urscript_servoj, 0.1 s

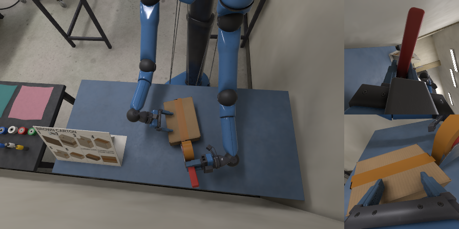R joints -18 41 58 59 -102 92, 551 131 123, -38 76 -53, 89 45 0, 94. L joints 30 47 33 91 -83 -42, 730 336 169, 60 -80 0, -42 -32 85, 26. Torso joints 619. Base. Camera 782 330 1067, -28 -21 -94, -47 88 -6
servoj([-0.3093, 0.7089, 1.0069, 1.0279, -1.7795, 1.6119]) # right
rq_move(0) # right
servoj([0.5236, 0.8146, 0.5804, 1.5924, -1.4469, -0.7363]) # left
rq_move(184) # left
set_torso([0.619])
set_base([0.000, 0.000, 0.0000])

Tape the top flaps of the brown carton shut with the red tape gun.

servoj([-0.3133, 0.7040, 0.9999, 1.0114, -1.7728, 1.6080]) # right
servoj([0.5201, 0.7741, 0.6720, 1.5800, -1.4508, -0.7144]) # left
rq_move(254) # left
set_base([0.000, 0.000, 0.0003])
